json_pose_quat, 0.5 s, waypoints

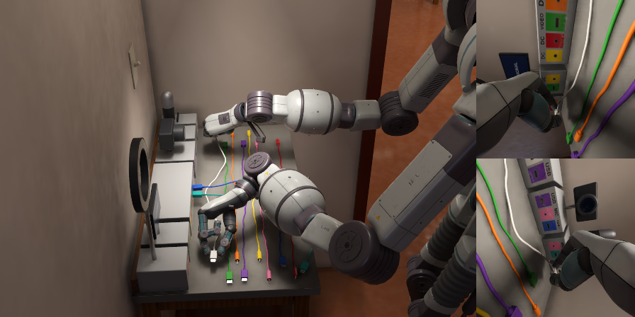R 782 -309 55, 33 -63 -70, 91 40 7, 3, tips 18 41 153, 24 74 155, 9 55 79. L 650 237 43, -9 82 -56, -98 -18 -10, 4, tips 19 -41 153, 24 -75 155, 9 -55 79. Base. Camera 327 1274 1084, 19 -80 -57, -98 -21 -4
{"right": {"position": [0.782, -0.309, 0.055], "rotation": [0.339, 0.518, 0.764, -0.182], "gripper": 0.003, "thumb": [0.018, 0.041, 0.153], "index": [0.024, 0.074, 0.155], "middle": [0.009, 0.055, 0.079]}, "left": {"position": [0.650, 0.237, 0.043], "rotation": [0.334, -0.694, 0.547, 0.329], "gripper": 0.004, "thumb": [0.019, -0.041, 0.153], "index": [0.024, -0.075, 0.155], "middle": [0.009, -0.055, 0.079]}, "base": [0.000, 0.000, 0.000]}

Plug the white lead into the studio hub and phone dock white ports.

{"right": {"position": [0.750, -0.265, 0.086], "rotation": [0.251, 0.383, 0.873, -0.168], "gripper": 0.000, "thumb": [0.021, 0.057, 0.149], "index": [0.026, 0.060, 0.151]}, "left": {"position": [0.642, 0.225, 0.061], "rotation": [0.254, -0.651, 0.652, 0.295], "gripper": 0.000, "thumb": [0.021, -0.052, 0.150], "index": [0.025, -0.066, 0.152]}}
